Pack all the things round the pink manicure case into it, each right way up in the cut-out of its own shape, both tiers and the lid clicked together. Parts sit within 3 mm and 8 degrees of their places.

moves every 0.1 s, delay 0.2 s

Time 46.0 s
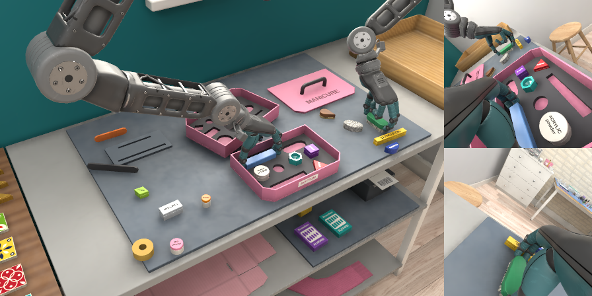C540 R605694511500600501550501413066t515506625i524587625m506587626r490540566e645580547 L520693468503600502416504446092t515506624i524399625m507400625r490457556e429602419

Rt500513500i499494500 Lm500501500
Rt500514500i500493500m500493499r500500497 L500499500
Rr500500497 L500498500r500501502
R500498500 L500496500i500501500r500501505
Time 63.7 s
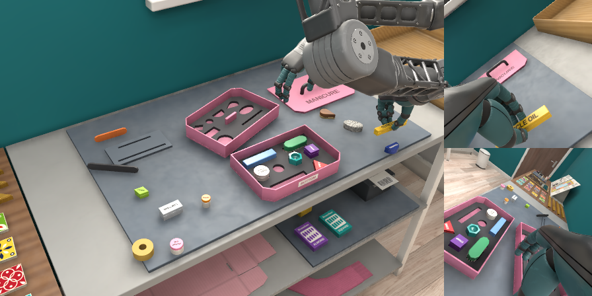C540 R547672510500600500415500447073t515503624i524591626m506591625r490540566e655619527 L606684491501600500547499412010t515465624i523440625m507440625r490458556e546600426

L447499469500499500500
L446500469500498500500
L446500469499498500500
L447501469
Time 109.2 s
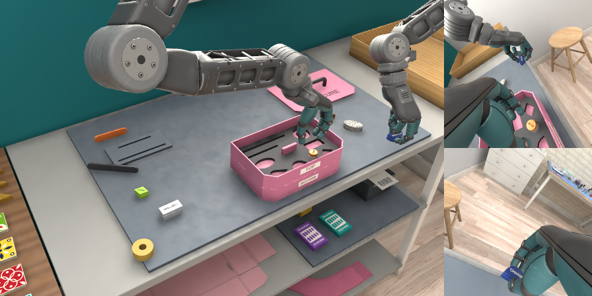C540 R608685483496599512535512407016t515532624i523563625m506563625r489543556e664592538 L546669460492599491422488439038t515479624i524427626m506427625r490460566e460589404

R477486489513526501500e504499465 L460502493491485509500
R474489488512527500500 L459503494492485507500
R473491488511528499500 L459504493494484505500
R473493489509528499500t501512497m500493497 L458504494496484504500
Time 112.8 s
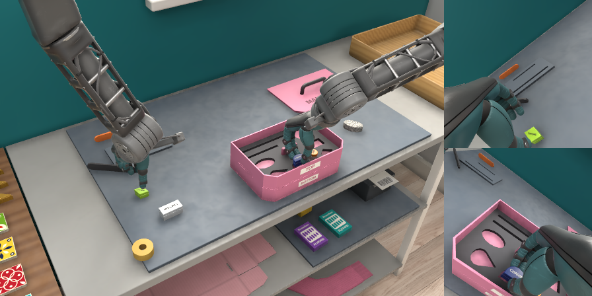C540 R543682455506599488446514583016t515532625i523562625m506562625r489543556e632601478 L449684441501600500546499411038t515480624i524427626m506426625r490460566e429553414

R500503500 L501523500
R499502500 L499514501
R499502500 L499505500
R500502501
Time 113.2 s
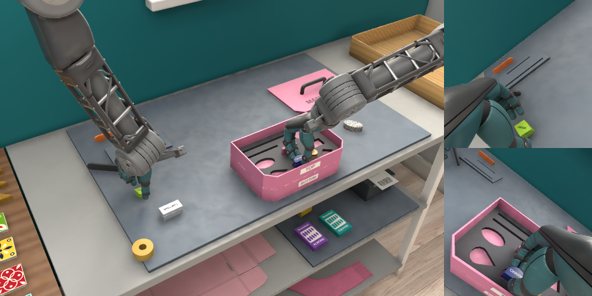C540 R543683456508599489446513583016t515532625i523562625m506562625r489543556e631601477 L450694441501600500546500411038t515480624i524427626m506426625r490460566e435561409

R500503501
hold
R500503501
Rt501514496i499495499
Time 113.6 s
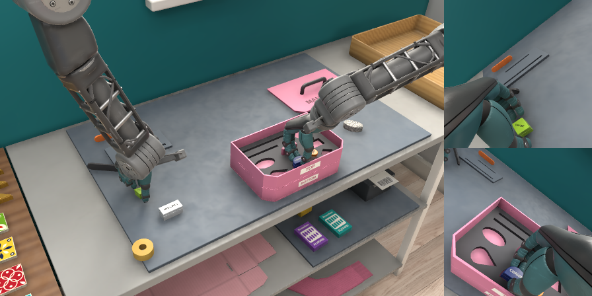C540 R543684456508599489446513583016t515531625i523562625m506562625r489543556e631602477 L449695441501600500546499411038t515480624i524427626m506426625r490460566e436562408

hold
hold
Rt500507498i500498499m500497499 Lt500487500i500513500m500511500
Rt499500500i500500499m500501500
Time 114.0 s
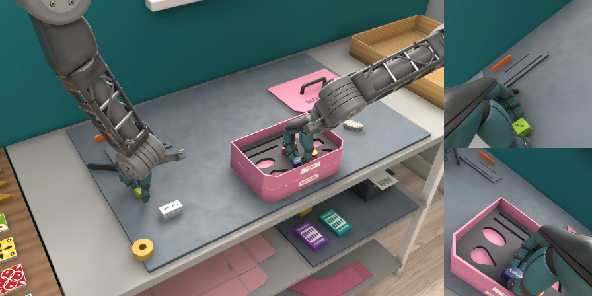C540 R543684456507599490446513583015t515531625i523562625m506562625r489543556e630602477 L449695441501600500546499411038t515480624i524427626m506426625r490460566e436562408

Rt500498500i500502500m500502500 Li500507499m500511500
Rt500496500i500504500m500505500 Lt500501500i500502499
Lt500497499i499504499m500501499
Ri500501500 Lt501491497i499507499m500502498r500500498
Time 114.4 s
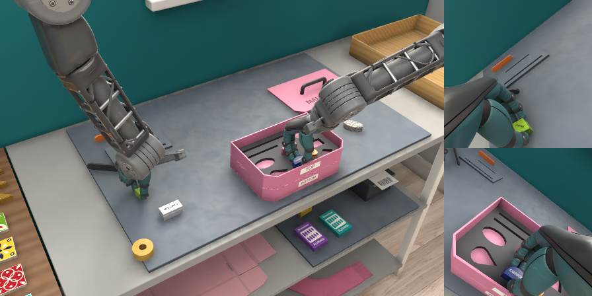C540 R543684456507599490446513583018t515530625i523564625m506561624r489543556e630602477 L449695441501600500546500411019t515470625i524437626m506436626r490460566e436562408

Rt500496500i500499500m500506501 Lt501485496i499508499m500503498r500500497
Rm500507501 Li499507498m500504498r500500497
Rt500495500m500508502 Li499508497m499506498r500500497
Rm500509502 Lr500500497
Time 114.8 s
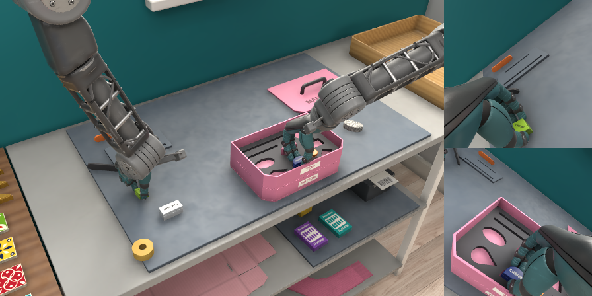C540 R543684456508599489446513583019t515530624i523565625m506561623r489543556e630602477 L449695441501600500546499411017t515470624i524438626m507436625r490460564e436562409

R500501501t500494501m500510503 Lt502487496r500500497
R499500502t500493501m500511502
R499496503t500492501m500511502 L500497501m500505498r500499497
R498490503t500491501m501512502 L500494501
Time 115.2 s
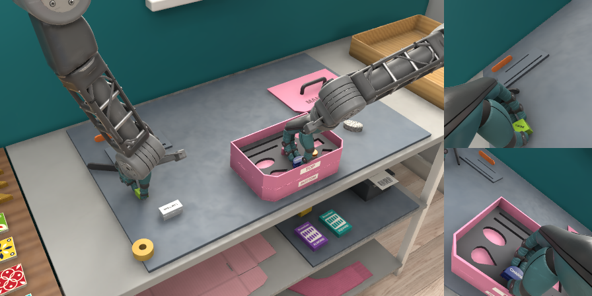C540 R543684455508599489446513583018t515530624i523565625m506562624r489543556e630602477 L449695441501600500546499411017t514470624i524439625m506437625r490460560e436562408

R498485504t499492501m501512502 L499492500
R497484503t499494501m501509502 L500491500r500499498
R499487502t500499500m500501501r500499502 L500492500
Rt500504500i500501501m500494500r500499505
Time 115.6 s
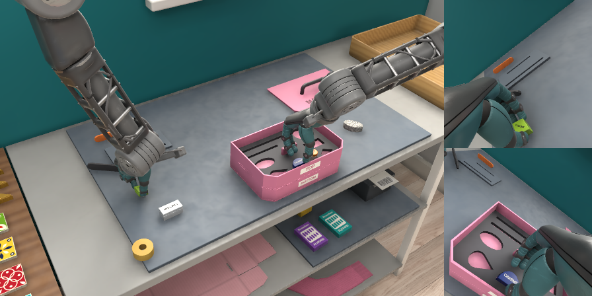C540 R542680457508599489446513583032t515522625i523565625m507573626r489543556e632601477 L449693441501600500546499411017t515470624i525439625m506437625r490459558e434561409

Rm499493499r501497506 L500499500r500499499
R500500500t500504499i500501500r501498506
Rr501499505
R499497507500498500500m500499500 L500493500500499500500
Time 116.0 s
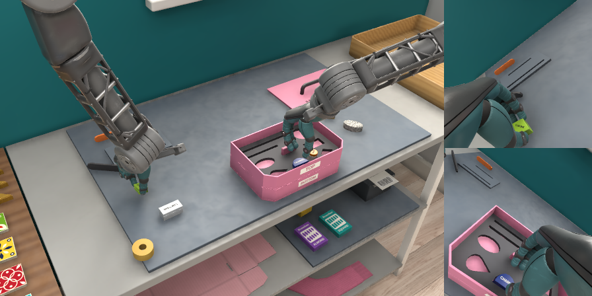C540 R542677457508599489446513583027t515525625i523566626m506568626r490541561e633600476 L449691441501600500546499411017t515470624i525439625m506437625r490458556e433559410

R499491521501495501500r500500502 L500480500500497500500
R498488539502492502500 L507467502499495500500
R497490553502489502500 L518458505499493500500
R497493561503486502500e520512536 L533461507499492499500
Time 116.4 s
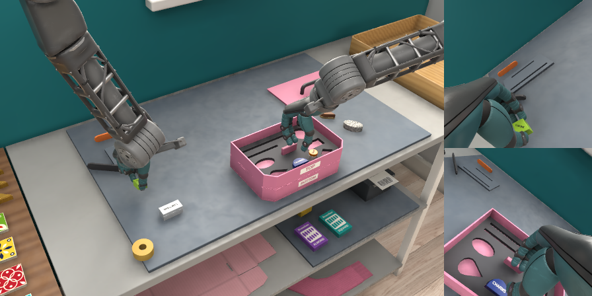C540 R542675462507599490442512580025t515526624i523566625m506567625r490540565e634600478 L450686441501600500549499413017t515470624i525439625m506437625r490457555e431556412

R498494563503485502500e519513542 L546472510499490499500
R499494563503485503500e518511546 L556485512500490499500
R499495563503485503500e517509549 L560494513500489499500t503487496i498508498
R498496563503485503500 L560499513499489499500
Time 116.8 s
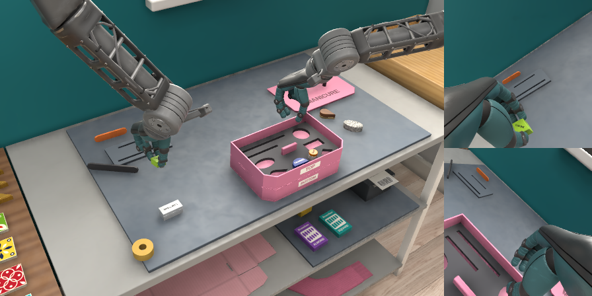C540 R540672487506600495427507568025t515526624i523566625m506567625r490540566e642604492 L464672444502600498559497419017t515470624i525439625m506437625r490457555e427549416

R497496563502485503500 L560500514499489499500e539540470
R498499555501487503500 L560500514500489499500e544541473
R499504543501491502500 L560500514500488499500
R500507526501495502500 L560500513499488498500
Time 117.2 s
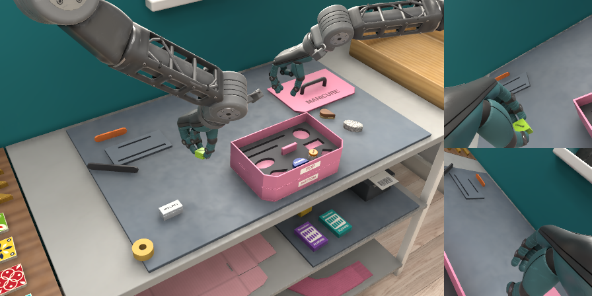C540 R539670513502600500414502551025t515526624i523566625m506567625r490540566e648607512 L488671449503600498571496430017t515470624i524438626m506437625r490457555e439562404

R500505511500498501500 L560500512499489498500
L559500513500489499500
L559500513500488499500
L560500513500488498500
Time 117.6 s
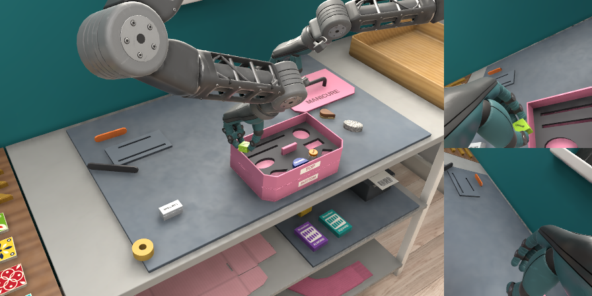C540 R539671522500600500411500545025t515526624i523566625m506567625r490540566e650607524 L513671455505600498582494442017t515470624i524438626m506437625r490457555e462578395

L560500513500489498500e562524505
L559501513500490499500
L558503514500490499500
L554508512499491498500
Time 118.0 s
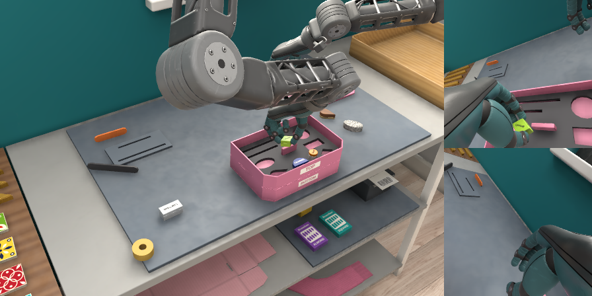C540 R539671522500600500411500545025t515526624i523566625m506567625r490540566e650607524 L537671460507600499590493457017t515470624i524438626m506437625r490457555e488589394

L545515510499492498500
L530520507500494499500
L516522503500496499500
L505517500500498499500
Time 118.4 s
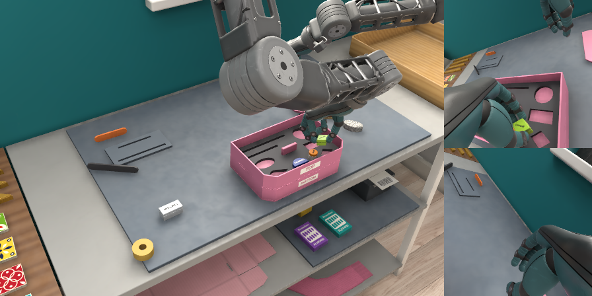C540 R539671522500600500411500545025t515526624i523566625m506567625r490540566e650607524 L558676465509600499594491468017t515470624i524438626m506437625r490457555e511595401

L500509500
hold
hold
hold
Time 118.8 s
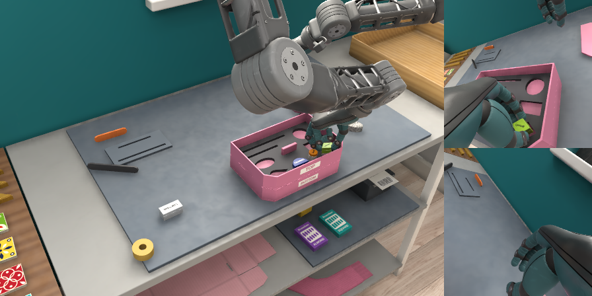C540 R539671522500600500411500545025t515526624i523566625m506567625r490540566e650607524 L560682465509600499595491471017t515470624i524438626m506437625r490457555e516597404

L500501499501502501500
L501502499501503501500
L501503500501502501500t501487496
hold
L500502501
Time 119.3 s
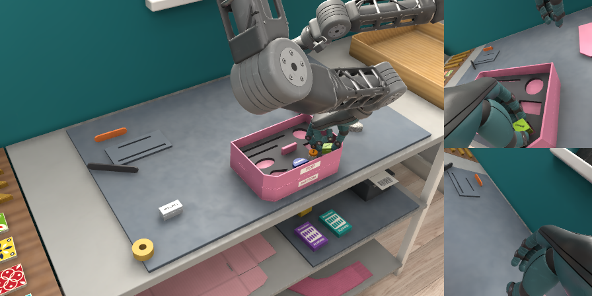C540 R539671522500600500411500545025t515526624i523566625m506567625r490540566e650607524 L560682465509600500595492469017t515470624i524438626m506437625r490457555e516598404

L499502500
L499502500
L500502500
L500502500
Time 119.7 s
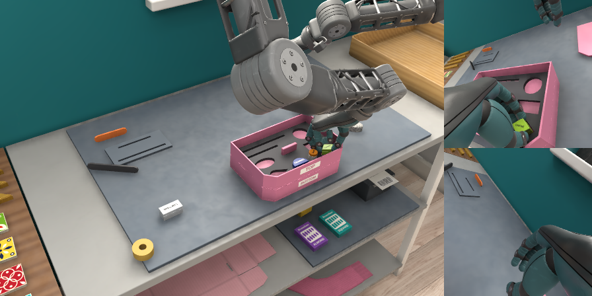C540 R539671522500600500411500545025t515526624i523566625m506567625r490540566e650607524 L560683465508600500595492468017t515470624i524438626m506437625r490457555e516598405

L500502500
hold
hold
Lt501494499i499504499m500503499
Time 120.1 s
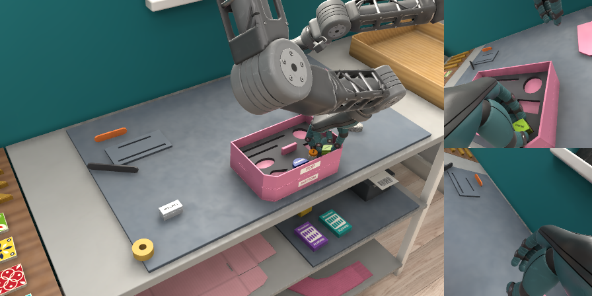C540 R539671522500600500411500545025t515526624i523566625m506567625r490540566e650607524 L560684465508600500595492468017t515470624i524439626m506437625r490457555e516598405

Lt501500500i500499500m500501500
Lt500502500i500498500m500498500
Lt500504500i500495500m500495500
Lm500496500
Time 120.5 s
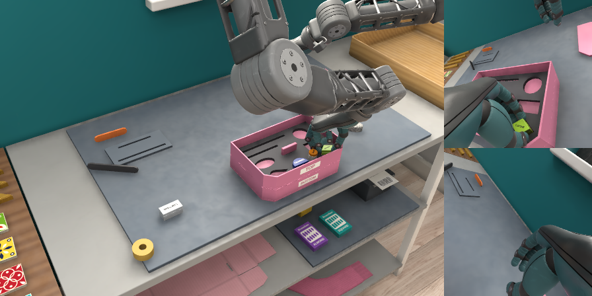C540 R539671522500600500411500545025t515526624i523566625m506567625r490540566e650607524 L560684465508600501595493468018t515471624i524439626m506437625r490457555e516598405

hold
hold
Lt500504500i500497501
Lt500505500i501496501m500498500
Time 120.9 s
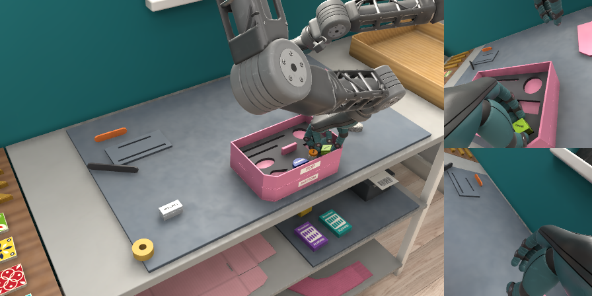C540 R539671522500600500411500545025t515526624i523566625m506567625r490540566e650607524 L560684465508600501595492468022t515471624i523436625m506433625r490457555e516598405

L500499499t500506500
L499495499t500507501i501495501
L500489499m500501500
L500485500t500502500i500500499r500500501
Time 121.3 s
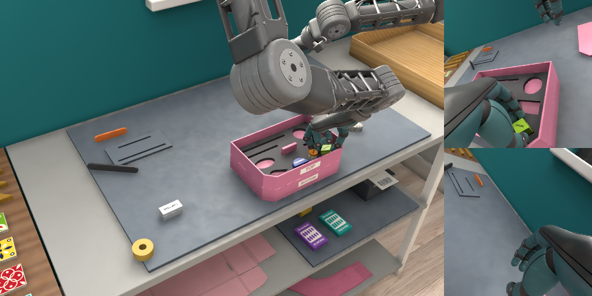C540 R539671522500600500411500545025t515526624i523566625m506567625r490540566e650607524 L560684465508600500595492468024t515472623i524435626m506432625r490457555e516598405

L499483500t500498500i499499499r500501503
L498487500t500497500i499500499r500502506
L499493500r500502506
Li500501500r500501506
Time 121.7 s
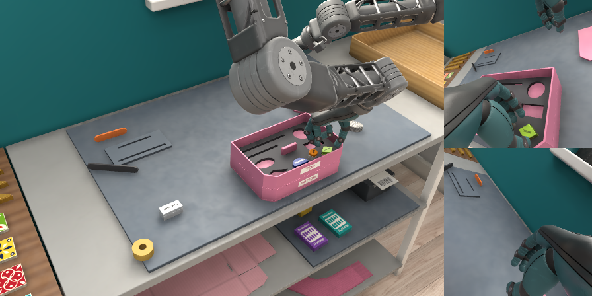C540 R539671522500600500411500545025t515526624i523566625m506567625r490540566e650607524 L560678465508600500595492468029t515477624i524432625m506433625r490458557e515596403

Lt500499500r500501504
Lr500500503
L496493498500502500500t500506500i500494500m500493500e493500498
L489481496500504501500r500500501e484495491
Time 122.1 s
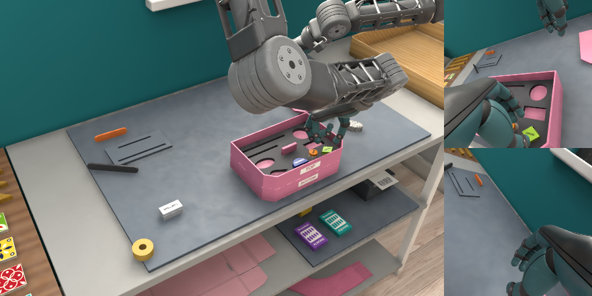C540 R539671522500600500411500545025t515526624i523566625m506567625r490540566e650607524 L559676465508600500595492468027t515474624i523432625m506433625r490460564e515596402

L475477490500506501500e470490484
L458485482500509501500i500498500e453486481
L446496476500511501500e439484482
L441504475500511502500e434482487
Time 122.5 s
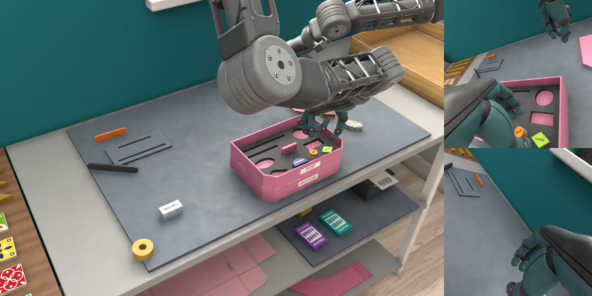C540 R539671522500600500411500545025t515526624i523566625m506567625r490540566e650607524 L555670463508600500593493464038t515480624i523427625m506426625r490460566e508594399

L442508476500512502500e434480493
L442509476501512502500e435477499
L442509475501512502500
L442509475500513502500
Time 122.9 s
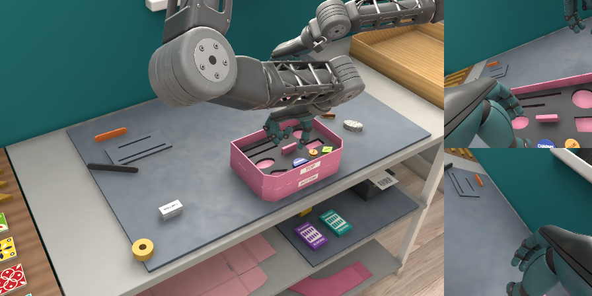C540 R539671522500600500411500545025t515526624i523566625m506567625r490540566e650607524 L532670454506600499586494449039t515480624i524426625m506426625r490460566e483587393

L443509475500513501500
L442509476501512501500
L442509475501512502500
L443509475500512502500
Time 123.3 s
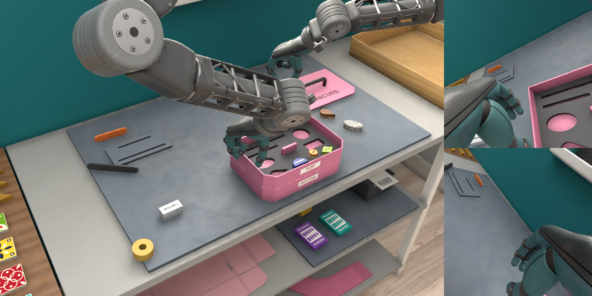C540 R539671522500600500411500545025t515526624i523566625m506567625r490540566e650607524 L509674444504600499575496434039t515480624i524426625m506426625r490460566e458575396

L443509475500512501500
L443510476501511501500
L449512478501509501500
L462514483500507501500
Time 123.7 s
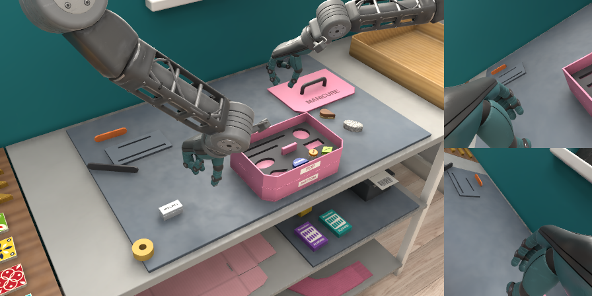C540 R539671522500600500411500545025t515526624i523566625m506567625r490540566e650607524 L485678434502600499563498422039t515480624i524426625m506426625r490460566e440563403

L477512490500504501500
L490507496
hold
hold
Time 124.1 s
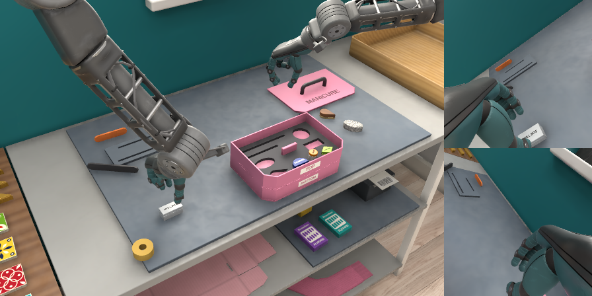C540 R539671522500600500411500545025t515526624i523566625m506567625r490540566e650607524 L469683427501600500554500416039t515480624i524426625m506426625r490460566e435558407

hold
hold
L501512500500501500500
L501524501
L501529501
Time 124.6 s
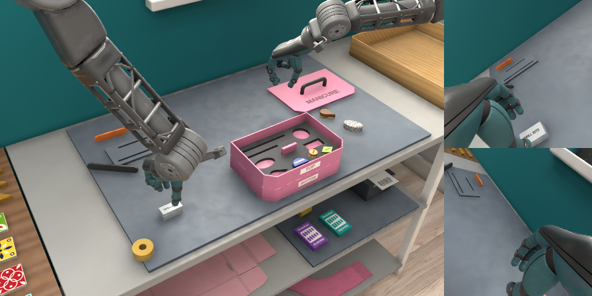C540 R539671522500600500411500545025t515526624i523566625m506567625r490540566e650607524 L468683426501600500554500416039t515480624i524426625m506426625r490460566e435559407

L500524501
L499514500499500500500
L499505500
hold
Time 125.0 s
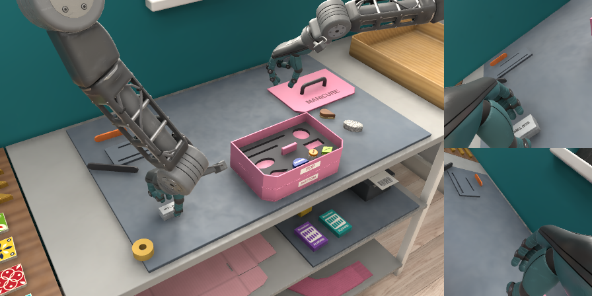C540 R539671522500600500411500545025t515526624i523566625m506567625r490540566e650607524 L468693426501600500554500416039t515480624i524426625m506426625r490460566e441566404

hold
Lt500494500i500505500m500505500
Lt500488500i500512500m500511500
Lm500511500
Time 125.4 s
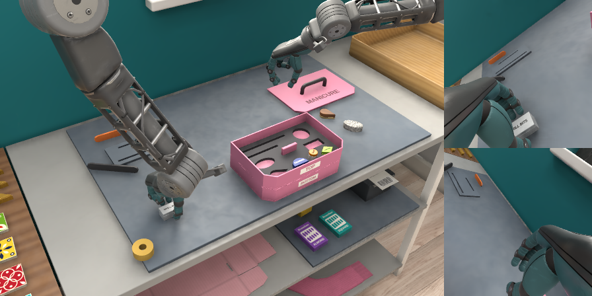C540 R539671522500600500411500545025t515526624i523566625m506567625r490540566e650607524 L468695426501600499554499416039t515480624i524426625m506426625r490460566e441567404

Lt500498500i500501500m500501500
Lt501494498i500501499m500501499r500500498
Lt501489496i499504498m500503498r500500497
Lt501488497m500505499r500500497
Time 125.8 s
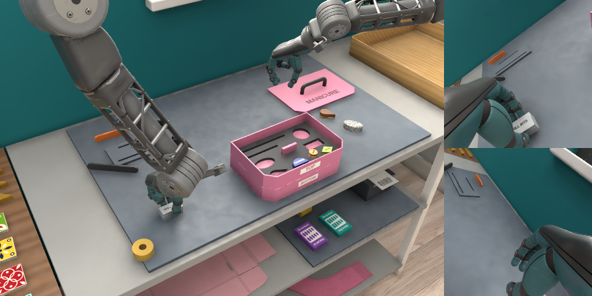C540 R539671522500600500411500545025t515526624i523566625m506567625r490540566e650607524 L468695426501600499554499416023t515472625i524434625m506434625r490460566e441567404

Lt501490498i499506499m500505499r500500497
L500499500t501491498r500500497
L500496500t501490498i499507499m499506498r500500497
L500493500t501489497r500500497
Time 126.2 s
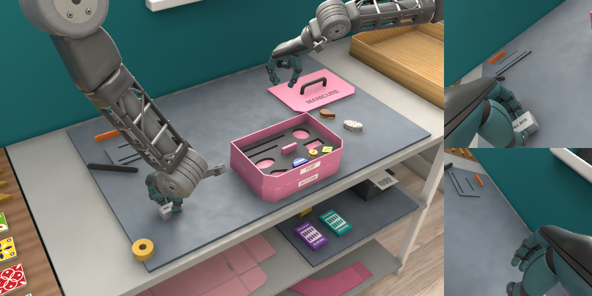C540 R539671522500600500411500545025t515526624i523566625m506567625r490540566e650607524 L468695426501600499554499416020t515469624i523434625m507434625r490460562e441567404

L500491500
L500491500r500499498
L500494500
L500497500
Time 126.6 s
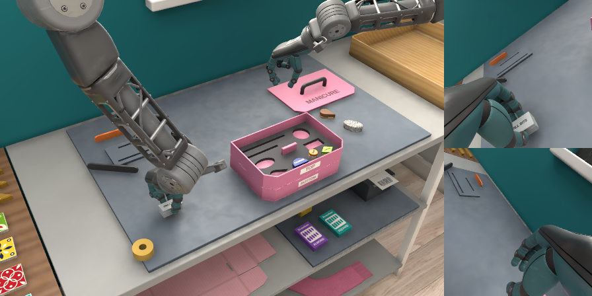C540 R539671522500600500411500545025t515526624i523566625m506567625r490540566e650607524 L468692426501600499554499416020t515470624i523435626m506435625r490460558e440565405

Lr500499499
hold
L500498500
L500486500r500499499
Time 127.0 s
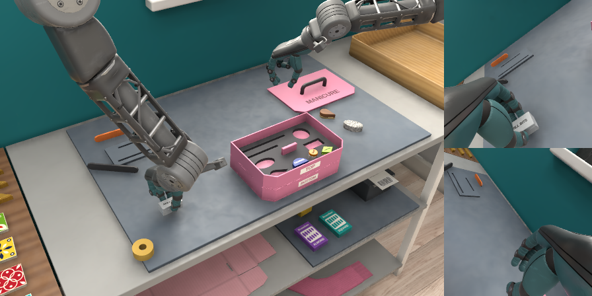C540 R539671522500600500411500545025t515526624i523566625m506567625r490540566e650607524 L468690426501600499554499416020t515470624i523435626m506435625r490458557e439564405

L503471502
L513459507
L527456515501500500500
L542467522e498499502
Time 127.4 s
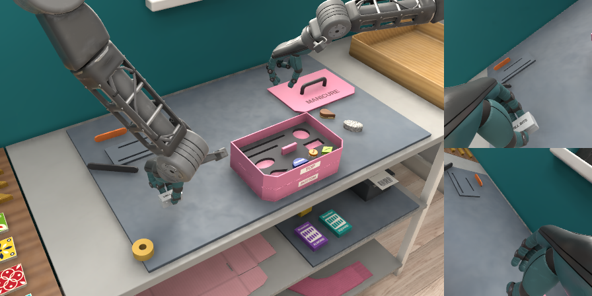C540 R539671522500600500411500545025t515526624i523566625m506567625r490540566e650607524 L469683427501600499554499416020t515470624i523435626m506435625r490457556e436560407

L552481527501501500500
L558493532
L559498531
L558500531t500489497
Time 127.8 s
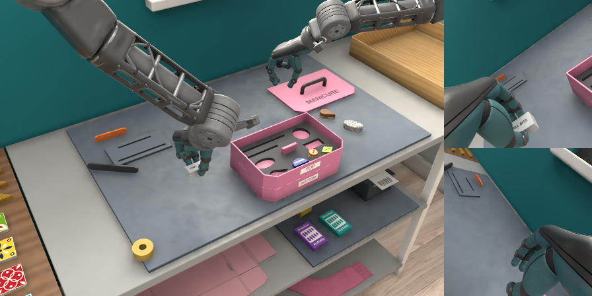C540 R539671522500600500411500545025t515526624i523566625m506567625r490540566e650607524 L486671437500600500553500415020t515470624i523435626m506435625r490457556e435558408

L558500531
L559499532501501500500
L558500531
L558500531e550537496
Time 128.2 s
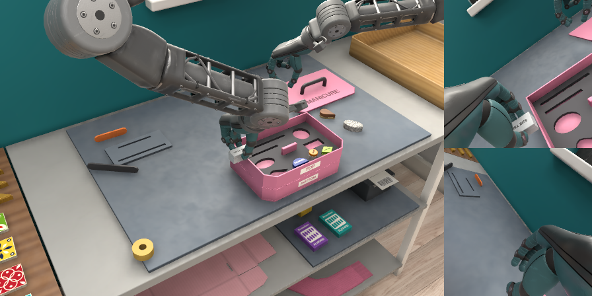C540 R539671522500600500411500545025t515526624i523566625m506567625r490540566e650607524 L510671449500600501553500415020t514469624i523435626m506435625r490457556e450572400

L557500531
L558501532
L557504530
L551510527501501500500
